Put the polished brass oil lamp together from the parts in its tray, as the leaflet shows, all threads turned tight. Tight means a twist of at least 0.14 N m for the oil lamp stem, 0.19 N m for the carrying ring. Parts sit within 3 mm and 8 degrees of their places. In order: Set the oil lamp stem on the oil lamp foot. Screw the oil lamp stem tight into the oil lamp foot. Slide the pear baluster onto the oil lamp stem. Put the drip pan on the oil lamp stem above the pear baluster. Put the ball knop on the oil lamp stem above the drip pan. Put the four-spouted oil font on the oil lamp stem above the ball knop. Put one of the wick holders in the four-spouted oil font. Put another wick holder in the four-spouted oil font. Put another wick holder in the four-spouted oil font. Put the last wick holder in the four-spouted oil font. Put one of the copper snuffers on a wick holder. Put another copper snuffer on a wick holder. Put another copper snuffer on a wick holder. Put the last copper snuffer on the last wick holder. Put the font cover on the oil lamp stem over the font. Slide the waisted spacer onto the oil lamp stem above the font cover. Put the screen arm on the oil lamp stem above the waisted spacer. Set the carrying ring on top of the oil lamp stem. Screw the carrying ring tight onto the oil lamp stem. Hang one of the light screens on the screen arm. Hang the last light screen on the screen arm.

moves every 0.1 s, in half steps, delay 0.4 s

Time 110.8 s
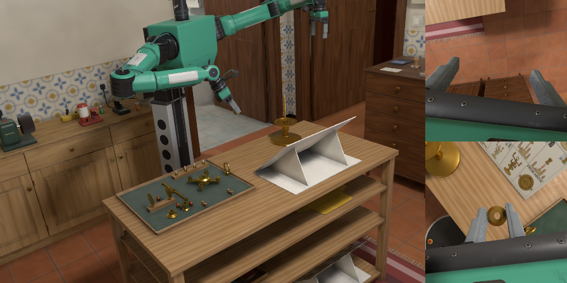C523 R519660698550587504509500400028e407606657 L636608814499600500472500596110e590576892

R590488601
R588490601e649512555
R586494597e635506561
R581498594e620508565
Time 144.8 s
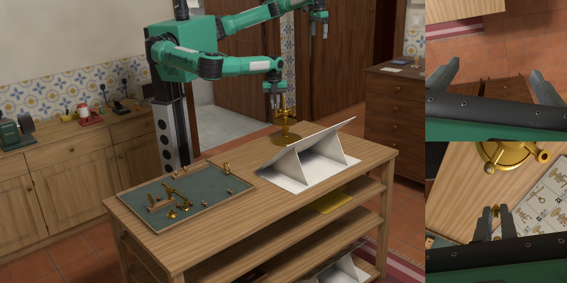C523 R566675734499600500598501482014e493602679 L636609815499600500472500596110e590577893

hold
hold
hold
hold
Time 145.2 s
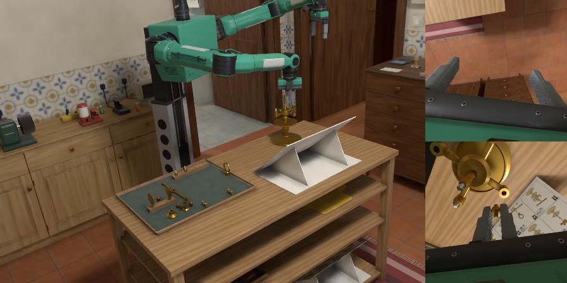C523 R583676741499600500598501482014e505604692 L636609815499600500472500596110e590576893

hold
R496500499
R494498499
hold
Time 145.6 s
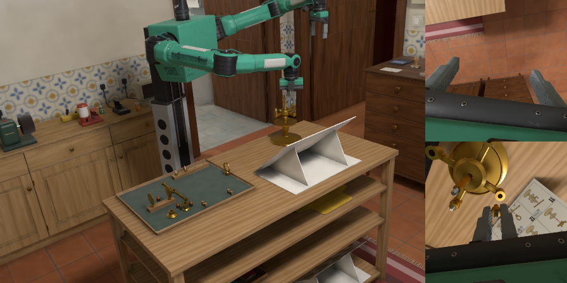C523 R584676741500600500598500482014e506604693 L636608815499600500472500596110e590576892

hold
hold
R508510503500498500500
R517520508
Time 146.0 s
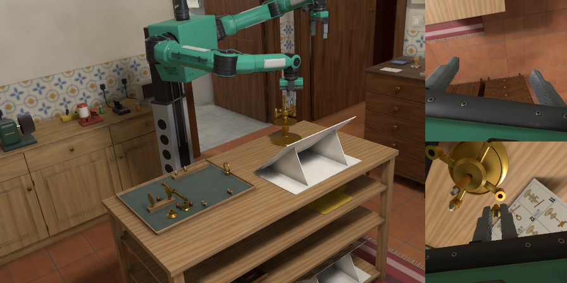C523 R584676741499600500598501482014e506604693 L636609815499600500472500596110e590576893

R511524509
R503520504500500500500
R498520498
R498518498
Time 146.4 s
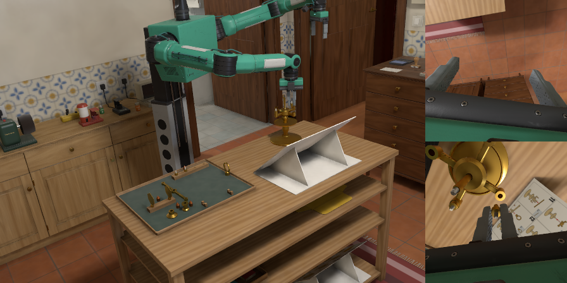C523 R585677741499600500598501482014e506605694 L636609815499600500472500596110e590576893

R496518501
R496516501
R498510500
hold
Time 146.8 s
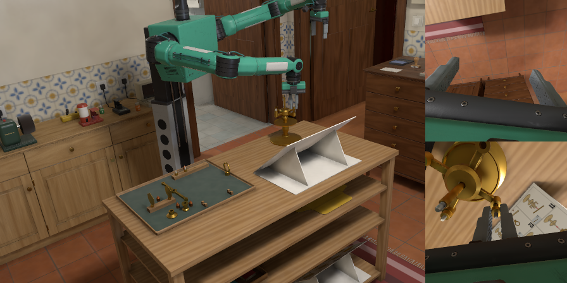C523 R587682742499600500598501482014e508608696 L636609815499600500472500596110e590576893

hold
hold
R496498499500500500516
hold
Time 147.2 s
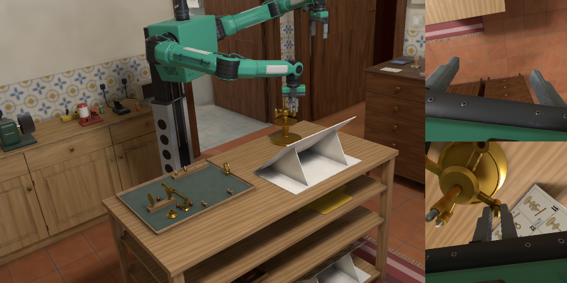C523 R587686742499600500598501482014e508610697 L636609815499600500472500596110e590576892

hold
hold
R496488501
R496470501
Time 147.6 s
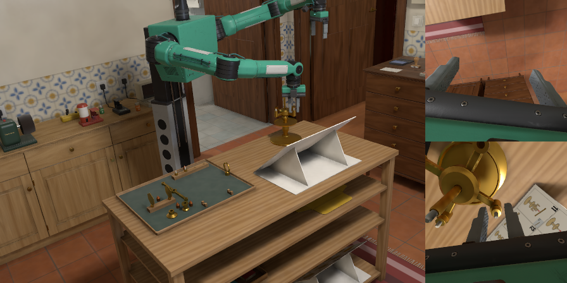C523 R587686742499600500598501483030e508610697 L636609815499600500472500596110e590576892

R490458497
R474458489
R448466477e470474456
R416478463
R395490454
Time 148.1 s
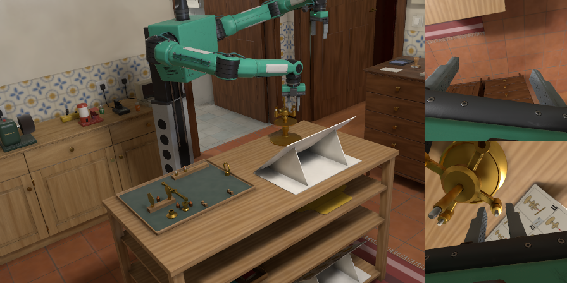C523 R587683742499600500598501483030e508608697 L636609815499600500472500596110e590576892

R382498447
R378504446
R378508448
R378512448
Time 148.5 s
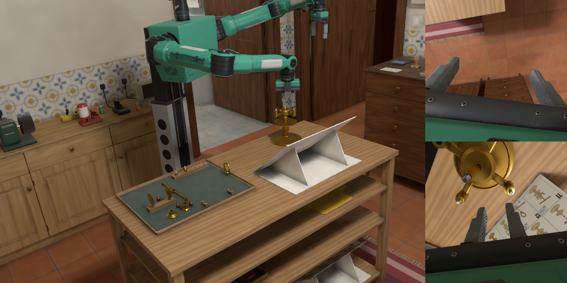C523 R577676738499600499598501483030e501603687 L636609815499600500472500596110e590577892

R378516446
R376518446
R376518448e383500455
R378520448500500500500e380496464
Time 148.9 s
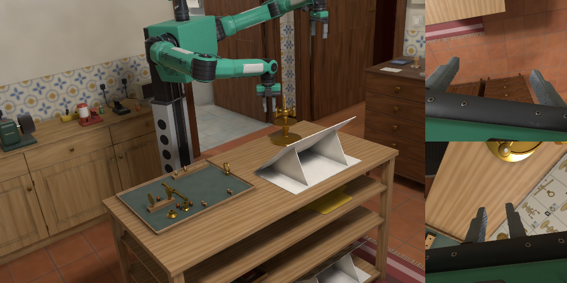C523 R552677727500600500598500483030e481602670 L636608815499600500472500596110e590577892

R380522447
R380522449
R380524447
R382526449
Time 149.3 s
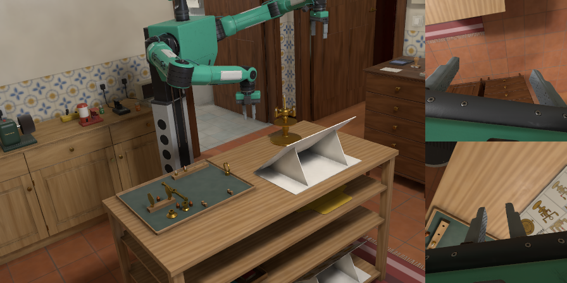C523 R527680716500600500598500483030e457602659 L636609815499600500472500596110e590577892

R382528449
R382532449
R384534449
R386538451
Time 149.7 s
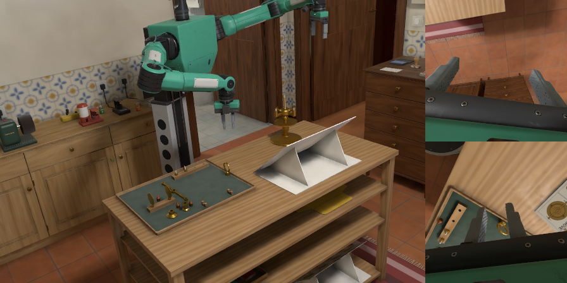C523 R502685705500600500598500483030e428602654 L636609815499600500472500596110e590577892

R389544452500500500500
R395552456
R408560460
R434560471
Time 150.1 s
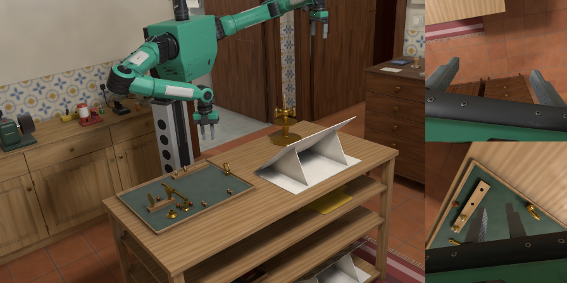C523 R477692693500600500598500483030e398601658 L636608815499600500472500596110e590577892

R461554483
R483536494
hold
R498500500
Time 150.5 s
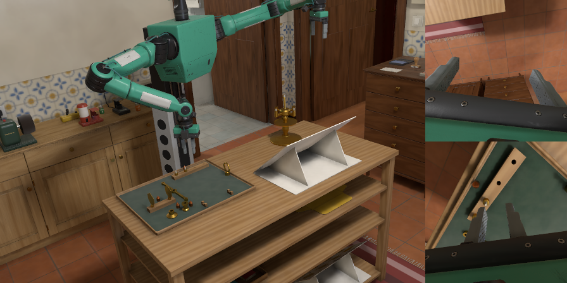C523 R455703684500600500599500483030e378598667 L636608815499600500472500596110e590577892

hold
hold
hold
R500500502
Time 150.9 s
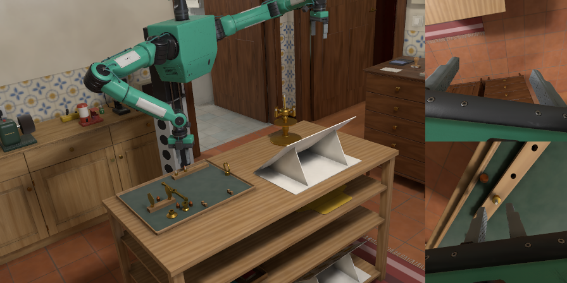C523 R450711681499600500599501483030e378599667 L636609814499600500472500596110e590577892

R502500502
R500498502
hold
hold
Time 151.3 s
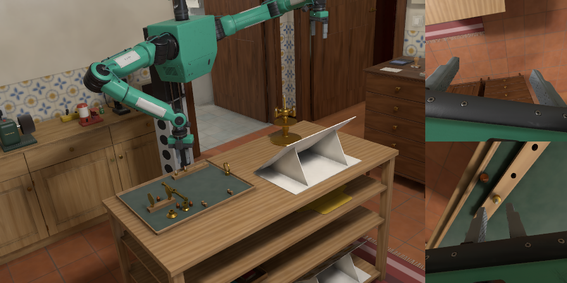C523 R449711681499600500598501483030e377599667 L636608814499600500472500596110e590577892

hold
R498522502500502498500
R499544504
R499550504
R500542500e536514483
